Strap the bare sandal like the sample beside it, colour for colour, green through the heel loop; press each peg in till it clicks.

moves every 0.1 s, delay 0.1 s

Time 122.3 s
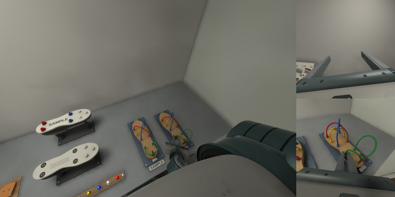C549 R546685326522561576596501471010e594641218 L342562260464507593589471537128e388619145 E473549

hold
R502512498
R502503499
R501501500
hold
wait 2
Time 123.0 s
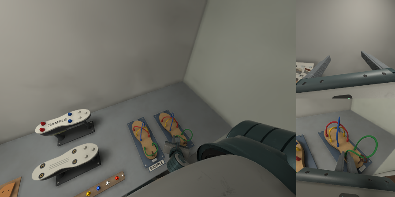C549 R545685325522566572596500471010e592642218 L341561260464507593589472537128e387619143 E473549

hold
hold
R501501499499500500511
hold
hold
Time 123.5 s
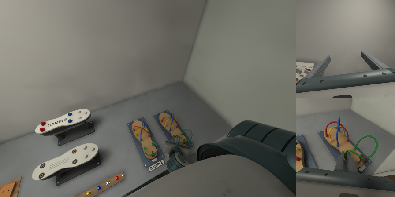C549 R545685324522566572596500471021e592642218 L341562260464507593589472537128e388619144 E473549

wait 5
R501501501
hold
hold
R500498497
R498494493e500498496
R497490488
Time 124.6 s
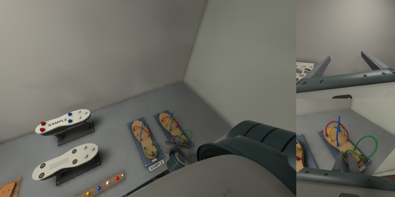C549 R545685324522566571596500471021e592642218 L341562260464507593589472537128e388619144 E473549

R496486485501500499503
R497481486504499498500
R499475489507497495503
R507463501515494490500e513487489
R515452513520491485500e525486497
